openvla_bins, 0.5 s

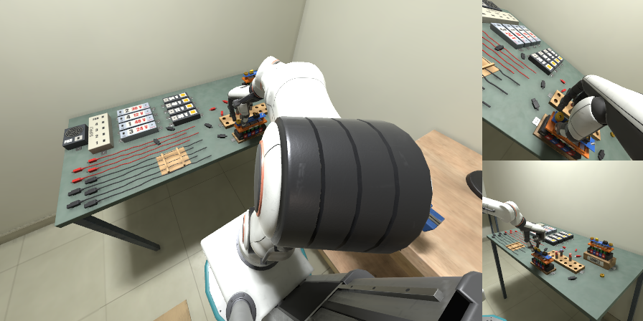R -11 -184 726, -4 54 84, -55 -71 44, 13, tips 14 42 177, 29 90 178, 9 63 99, -14 59 88, -31 58 79. Base. Camera 589, 0 -60 -80

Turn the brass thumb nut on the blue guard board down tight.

128 128 128 128 128 128 0 134 144 126 126 111 124 128 128 128 128 128 128 128 128 128 128 128 128
